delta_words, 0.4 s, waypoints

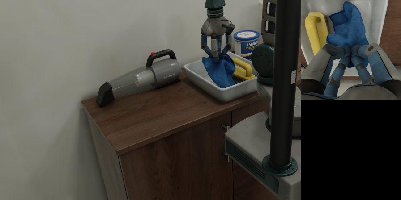R 191 557 1304, 0 100 -1, -94 0 33, 7, tips 0 -12 158, 15 0 159, 0 15 158, -15 0 159. Camera 694, -6 48 87, 99 13 0

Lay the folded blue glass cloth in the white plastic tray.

R left 19 down 56 away 40 tipaway 1 cw 3 close 7t500511494i484500491m500486493r516500492
